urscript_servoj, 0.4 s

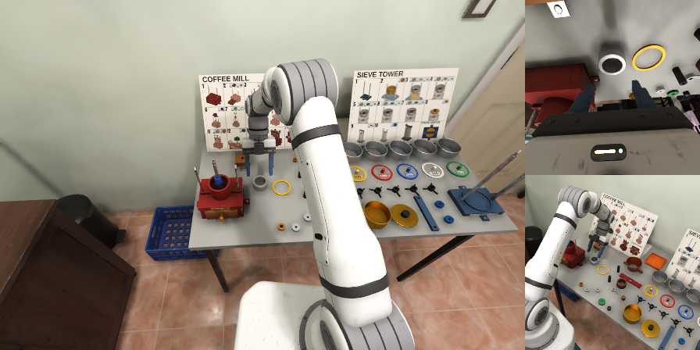R joints -21 50 83 7 76 10, 537 212 84, -48 -6 -87, 14 -99 0, 68. Torso joints 485. Base. Camera 0 156 731, 63 5 -78, 8 -100 0
servoj([-0.3695, 0.8708, 1.4518, 0.1203, 1.3181, 0.1713])
rq_move(98)
set_torso([0.485])
set_base([0.000, 0.000, 0.0000])

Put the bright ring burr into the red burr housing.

servoj([-0.3677, 0.8904, 1.4535, 0.1170, 1.2946, 0.1682])
set_base([0.000, 0.000, -0.0006])
